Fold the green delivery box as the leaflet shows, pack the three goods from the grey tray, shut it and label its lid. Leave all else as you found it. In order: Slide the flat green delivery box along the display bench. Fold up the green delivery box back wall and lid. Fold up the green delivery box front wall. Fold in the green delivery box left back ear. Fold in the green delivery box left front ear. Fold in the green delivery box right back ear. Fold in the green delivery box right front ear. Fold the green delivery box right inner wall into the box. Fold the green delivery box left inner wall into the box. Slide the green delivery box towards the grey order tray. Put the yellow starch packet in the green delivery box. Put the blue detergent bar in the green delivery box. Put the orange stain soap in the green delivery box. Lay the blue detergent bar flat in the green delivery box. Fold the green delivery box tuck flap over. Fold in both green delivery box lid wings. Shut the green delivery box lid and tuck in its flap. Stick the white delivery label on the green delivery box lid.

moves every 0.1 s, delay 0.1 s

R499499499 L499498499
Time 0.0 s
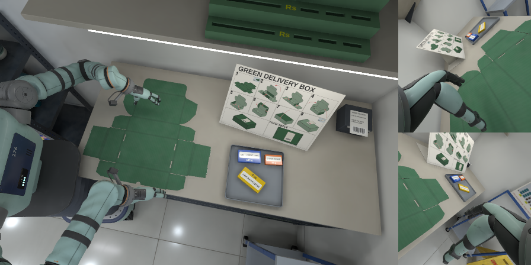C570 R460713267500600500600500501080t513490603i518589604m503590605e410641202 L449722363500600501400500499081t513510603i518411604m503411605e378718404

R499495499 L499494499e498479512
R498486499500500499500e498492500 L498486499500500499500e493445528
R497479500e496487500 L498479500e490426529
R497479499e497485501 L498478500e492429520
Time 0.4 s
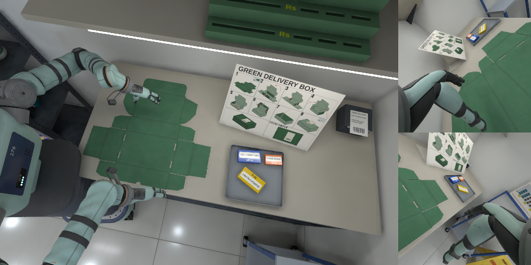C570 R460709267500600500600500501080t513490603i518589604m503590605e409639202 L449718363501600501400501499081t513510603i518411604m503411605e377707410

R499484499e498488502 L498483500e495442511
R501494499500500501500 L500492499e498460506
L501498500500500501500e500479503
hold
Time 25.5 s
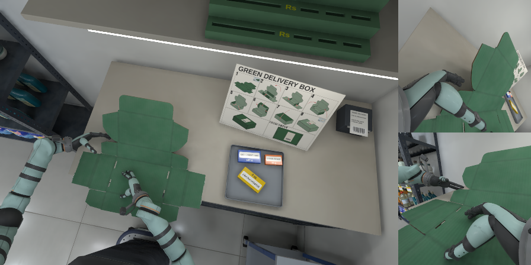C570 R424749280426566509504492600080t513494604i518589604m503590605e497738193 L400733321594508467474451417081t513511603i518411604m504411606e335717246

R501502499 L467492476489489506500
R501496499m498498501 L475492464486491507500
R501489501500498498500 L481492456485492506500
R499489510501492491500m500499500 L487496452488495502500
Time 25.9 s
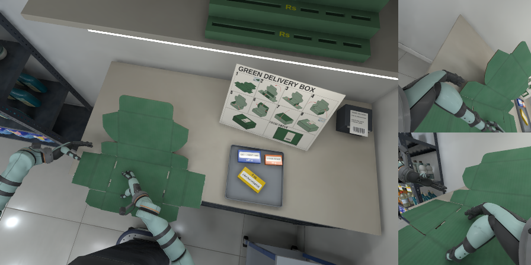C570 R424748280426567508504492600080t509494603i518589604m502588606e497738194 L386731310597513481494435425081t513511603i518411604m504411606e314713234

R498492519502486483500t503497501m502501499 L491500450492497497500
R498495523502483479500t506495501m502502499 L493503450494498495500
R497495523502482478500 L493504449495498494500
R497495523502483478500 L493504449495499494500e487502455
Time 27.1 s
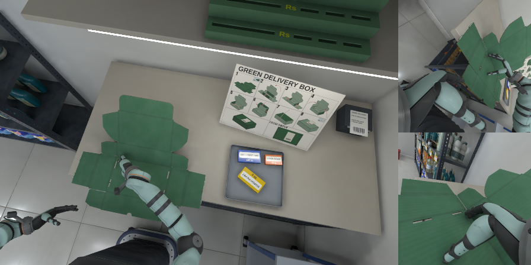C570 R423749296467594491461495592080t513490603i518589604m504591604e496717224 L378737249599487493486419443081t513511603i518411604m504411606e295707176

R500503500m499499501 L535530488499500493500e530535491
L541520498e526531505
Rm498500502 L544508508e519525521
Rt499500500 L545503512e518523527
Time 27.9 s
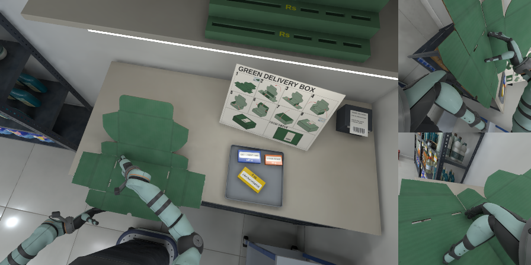C570 R423749296467594491461495592080t513489603i518589604m504589606e496717224 L409746250598479494479420444081t513511603i518411604m504411606e313730183

L499474501
Rt500501500m498501500 L501474505
L502474509
L503475513i502503501
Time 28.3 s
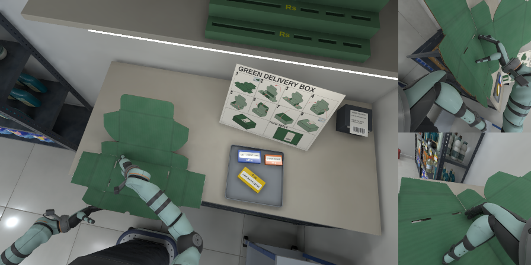C570 R423748296468594490460496592080t513488603i518589604m504588606e496717225 L409736251598479494479420444081t513511603i516409603m504411606e311728186

Rt500502501m498502500 L504477517e503502521
L505481522i503505502e505503524
Rm498502500 L506486525e506502527
Rt500502501 L506492527i504506502e508502527
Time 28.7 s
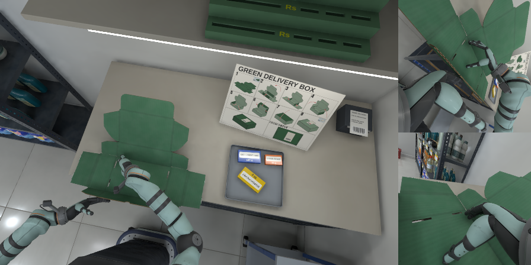C570 R423748296468594489460497592080t513489603i518589604m503589606e496716225 L411728259598480494480419445081t513510603i514409603m503411606e311728195

Rt500502501m498502500 L506497529e510503526
Rm498501500 L506503529i505503501e511503523
L506508527e511503519
L504506516i505501501e508503510
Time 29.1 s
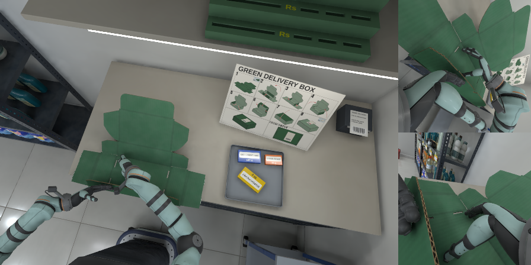C570 R423749296468594491461496592080t513491604i518589604m502595604e496717225 L413728271598479493479420444081t513510603i517416605m503412606e315729206

Rt500499500m500495501 L501501502i501499500
Rm500494502 L497494485i499496499m502497499
Rm500493502 L494491470i498495499m502496499
Rm500492502 L493496463i498495499
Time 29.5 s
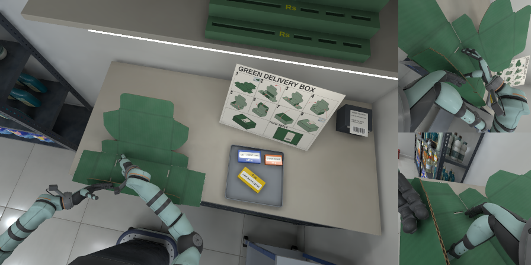C570 R423749296467594491461495592080t513491604i518589604m502595604e496717225 L413727270598479494480420444081t513510603i519415605m503411605e315729207

Rt500499499m501491502 L493504463i499495499m500499500
Rm501490502 L494513467m500501500e496500465
Rm501489502 L496518473
Rt500499500m501489502 L498512484i500499500
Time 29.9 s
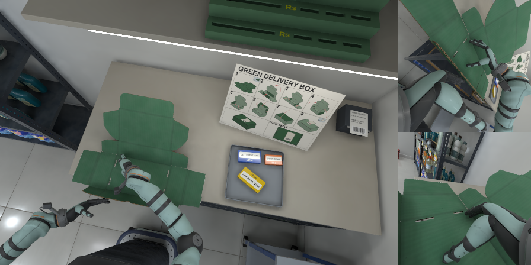C570 R423749296467594491461495592080t513489603i518589604m503594604e496717225 L410730255598479494480420444081t513511603i517411604m504410605e311728193

Rm500489502
Rt500501500m500489502
Rm499489502
R500502497m499489503 L497499500
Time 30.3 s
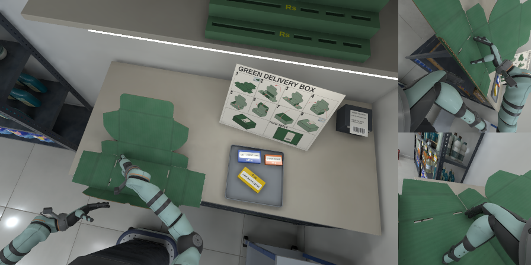C570 R423749296467594491461495592080t513489603i518589604m504591604e496717224 L409733253598479494479420444081t513511603i518410604m504410605e311728188

R500496497 L480499503
R503490497t499501501 L461499506e475476495
R516490495499499499500t500500501 L452499507e476474490
R530493491500497498500m500505499 L452498507e483479487
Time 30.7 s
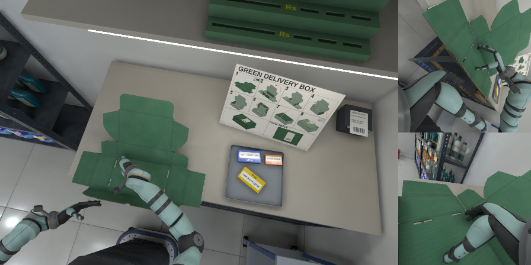C570 R424747296468594490460496592080t513489603i518589604m503581607e497717225 L398733255598479494479420444081t513511603i518410604m504410605e305722187

R537495489500496498500m500508498 L453498507e488484486
R538496489500496498500m500508498 L456498508502500501500e492488490
R538496489500496498500 L472497517509502506500e496495505
R534498490500497498500 L490496525516504511500
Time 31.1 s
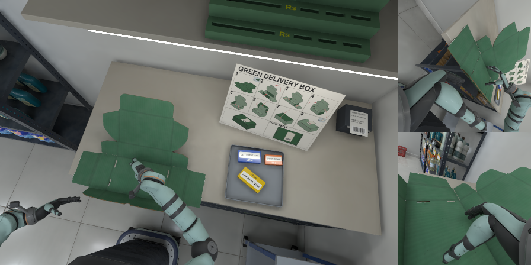C570 R440745291471595489455497589080t513490603i518589604m503589605e509715220 L378733259598482493481421442081t513511603i518410604m504410605e298714182

R521503495500498499500 L500496529520504513500
R508508498 L503496530521504514500
R501510499 L503495529521504515500
R499509498 L503495529520504514500
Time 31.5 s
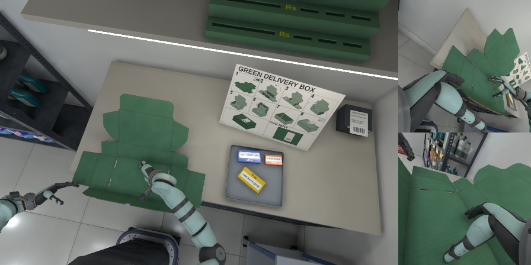C570 R448748289473596488453497588080t513490603i518589604m503590605e515715216 L378732272598505483490439421081t513511603i518410604m504410605e299715192

R500505498 L505501535515505509500
L508509543510507504500
L510512548507508502500
Rm500498501 L510512548506508501500e531512548
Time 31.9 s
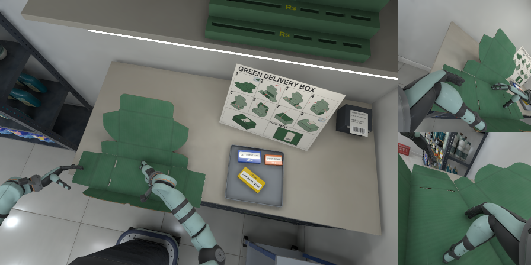C570 R447749289473596490453496588080t513490603i518589604m503591604e515716215 L380735289595520476487456411081t513511603i518410604m504410605e304718208

L510511547507508501500e534508547
Rm500499502 L511511546506507502500e536502548
L513510546504504502500
L516510541
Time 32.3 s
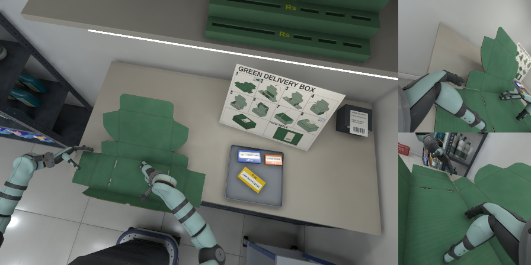C570 R447749289472596490453496588080t513490603i518589604m504590605e515716215 L385741310591524467477463410081t513511603i518410604m504410605e319721229

L521506523
Rm499498501 L526502503
L527500494
Rm498498501 L525500494
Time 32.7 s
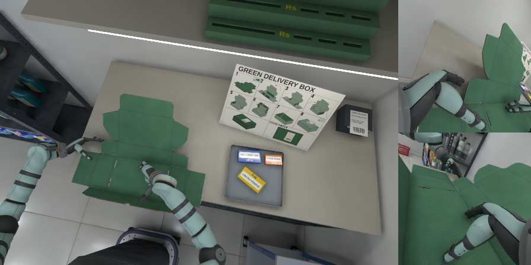C570 R448749289472596490453496588080t513490603i518589604m504590605e515716215 L395743317591525467477464410081t513511603i518410604m504410605e330720239

L516500496
hold
hold
Rm498497501
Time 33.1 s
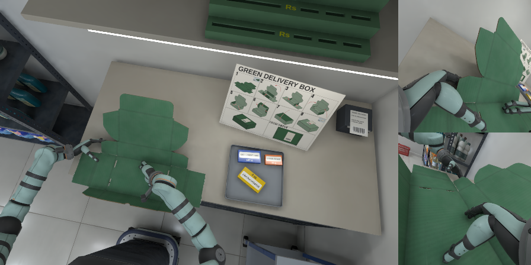C570 R447749289472596490453496588080t513490603i518589604m504591605e515716215 L400743316591525467477464410081t513511603i518410604m504410605e332722239

L499497498
L498491492
Rm498497501 L497484486
L498481482i500501500
Rm498496501 L502481480
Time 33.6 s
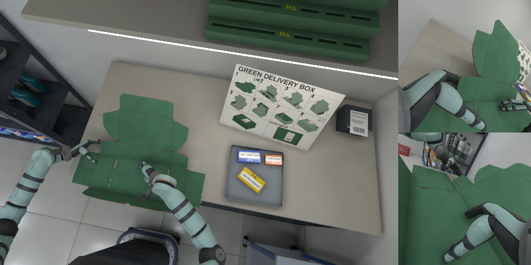C570 R447749289472596490453496588080t513490603i518589604m504590605e515716215 L399740313591525467477464410081t513511603i517410604m504410605e328722236

L507483478
L511485477
L518488479i501502501
L523492481
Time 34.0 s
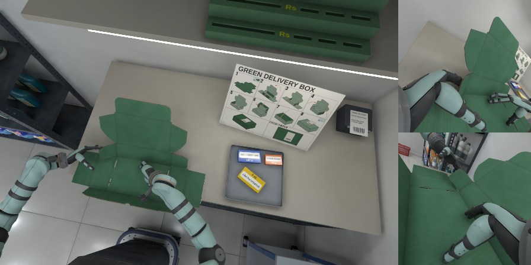C570 R447749289472596490453496588080t513490603i518589604m503590605e515716215 L401733304591525468478464409081t513511603i517409603m504410605e321721231

L527497485
L530501489i501503501
L530506496499501500500
Rm499496501 L528509503
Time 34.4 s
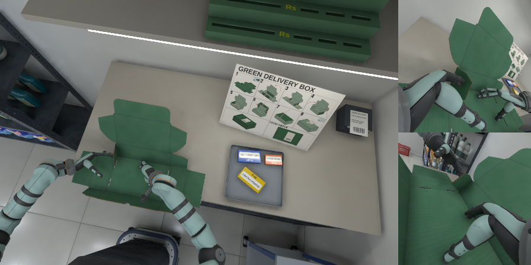C570 R447749289472596490453496588080t513490603i518589604m503590605e515716215 L412732297591525468478464409081t513511603i518411604m504410605e324723231

L524513509i500499500
L520514511m499500500
Rm499495501 L511509507
L501501501m499499500
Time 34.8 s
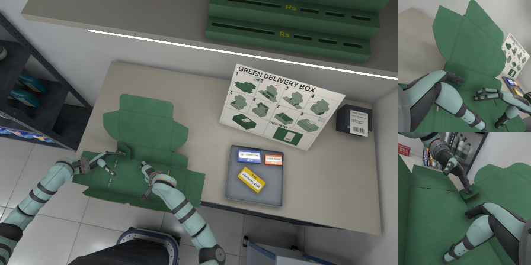C570 R447749289472596490453496588080t513490603i518589604m503590605e515716215 L423738300591524466476463410081t513511603i518411604m504411605e333725235

L489489492
L477481486
L467482491
L462487500e479493491
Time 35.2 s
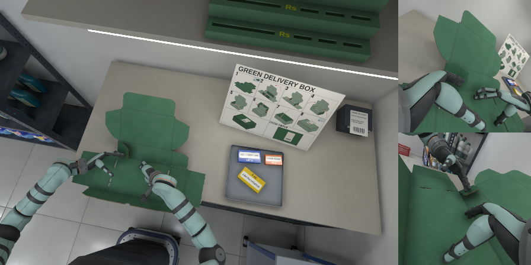C570 R447749289472596490453496588080t513490603i518589604m504590605e515716215 L419735298591525467477463410081t513511603i518411604m503410605e328724233

L463495511
L467502518
L480502513
L494500504
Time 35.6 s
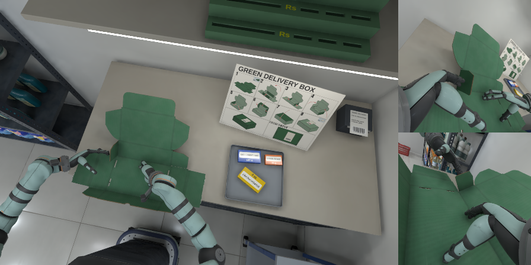C570 R447749289472596490453496588080t513490603i518589604m503590605e515716215 L403733302591524467477463410081t513511603i518411604m503410605e321721231

Rm499495501
L501499499501500500500
L501499499
hold
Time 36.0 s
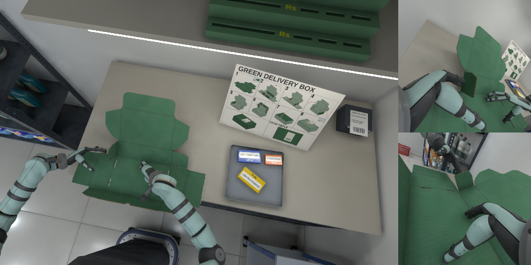C570 R447749289472596490453496588080t513490603i518589604m503590605e515716215 L401733304591524467477464410081t513511603i518411604m503410605e321721232

Rm499495502 L497498499
L479498494
L462499487500499500500
Rm499495502 L464502473499495498500
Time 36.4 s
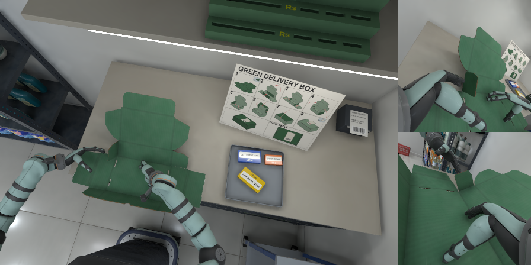C570 R447749289472596490453496588080t513490603i518589604m504590605e515716215 L398733303591524467477464410081t513511603i518411604m503410605e319721230

L475505459499491496500
L482507451499489496500
Rm499495501 L484507449499488495500e487508434
L485507449499488495500e494507431
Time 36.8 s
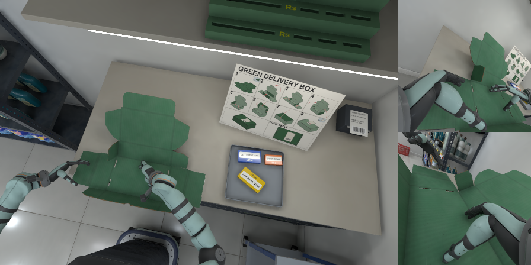C570 R447749289472596490453496588080t513490603i518589604m503590606e515716215 L385735288595521478487464408081t513511603i518411604m503410605e307722209

L486507449499489495500e499503431
L491509449499493497500e503498437
L498509452m501500500
L511506468
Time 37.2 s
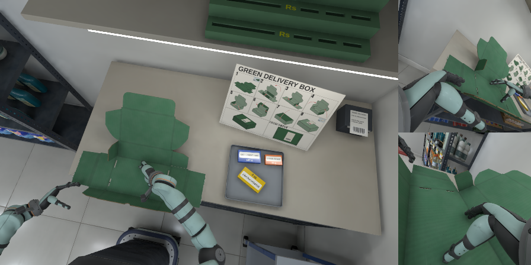C570 R447749289472596490453496588080t513490603i518589604m503590605e515716215 L378739266599515493499463407081t513511603i518411604m503410605e306723179

Rm500494501 L523503485
L528501493
L526499496
L516494507500503500500
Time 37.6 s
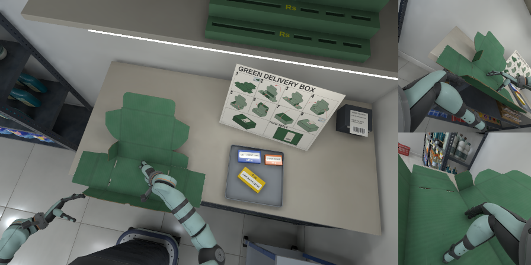C570 R447749289472596490453496588080t513490603i518589604m504590605e515716215 L386741257599514493499463407081t513511603i518411604m504410605e309724172

L506488518500506500500e495503531
L503487524500510500500e491499542
L505487525501513500500i500499500e492496548
L510488524502513499500e499499545
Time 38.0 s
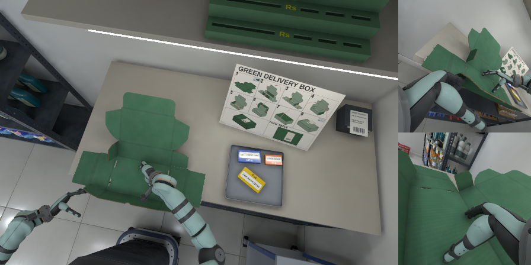C570 R447749289472596490453496588080t513490603i518589604m504590605e515716215 L391737263598514485491462408081t513511603i518412605m504410605e308726184

L515491521504511499500
Rm499495502 L523495515505506499500i501498499
L529497509504502499500i501497499
L530501502504501499500
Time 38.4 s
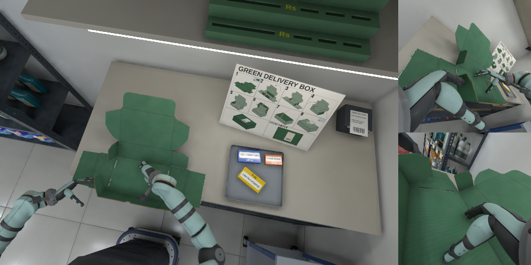C570 R447749290472596490453496588080t513490603i518589604m504589605e515716215 L397734272594514470476467409081t513511603i517413605m504410605e311727201

L529504496504501499500i500496499
L527506489503500499500i500499499
L523506483m499500500e515512490
L518507479e512510484
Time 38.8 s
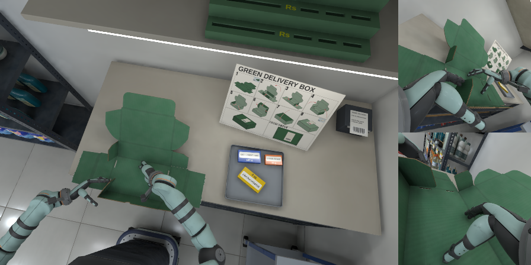C570 R447749289472596490453496588080t513490603i518589604m504589606e515716215 L410736270594514469474472407081t513511603i518411604m504410605e318732203

L513509478i500498499e509507483
Rm498496501 L507505485
L501501497i500497499m500501500
L492493513
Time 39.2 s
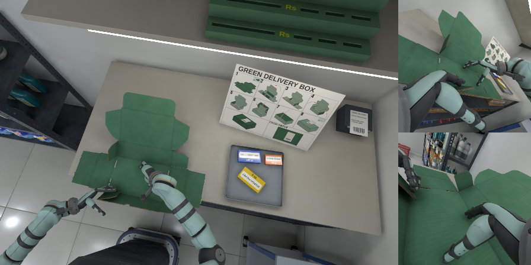C570 R447749289472596490453496588080t513490603i518589604m504590606e515716215 L415739262594514470474473407081t513511603i518414605m503410605e322735196

L484488524
L476487523499500501500
L468489516497499501500
Rm499496501 L462492504495499501500
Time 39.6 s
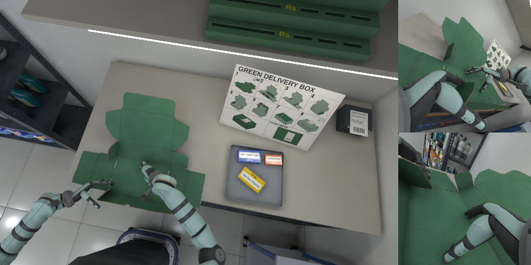C570 R447749289472596490453495588080t513490603i518589604m503589605e515716215 L409736270594514469474472408081t513511603i518412604m503410605e318731203

L462496495495499501500e478485487
L476498494497500501500e488492489
hold
hold
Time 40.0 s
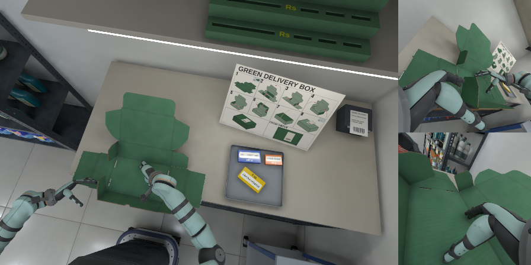C570 R447749289472596490453496588080t513490603i518589604m503590605e515716215 L394734271594514470476466409081t513511603i518411604m503411605e309725199

Rm499496501
hold
R500501499 L500495500
R500493499 L497477504
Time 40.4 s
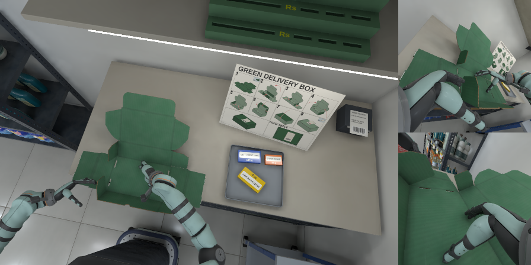C570 R447749289472596490453496588080t513490603i518589604m504589605e515716215 L394734271594514469476465409081t513511603i518411604m503411605e309725199

R502482498 L495459509501501501500
R509466493m500501500 L502462512505504505500
R516457486499501500500m501503499 L511476512510508509500
R522461483498504503500 L518488512515512512500
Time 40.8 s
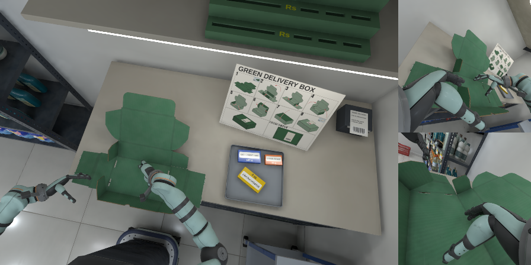C570 R449741288473596489453497588080t513490603i518589604m502586606e518712216 L394722274593518468474467409081t513511603i518411604m503411605e304718208

R526468483496508507500m501502499 L523495512518514514500
R530481483494514511500 L525497513518515515500e518495541
R533492482492519514500 L525498513518515516500
R534496482491521516500e521506461 L525498512518515516500
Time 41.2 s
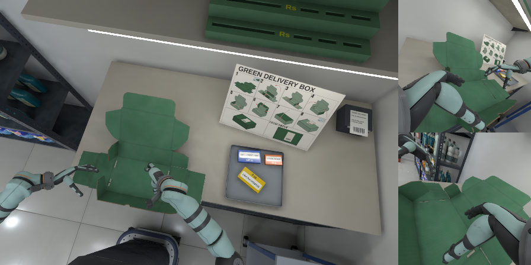C570 R459728281463592488465498594080t513490603i518589604m504589605e529707209 L402720280579545458461484410081t513511603i518411604m503411605e309715225

R534496482491521516500e518505460 L525498511519514516500
R533497482491521516500 L525498511519514516500
R533497482491521516500 L525498511518515515500
R532497481491521516500 L525499511518515515500
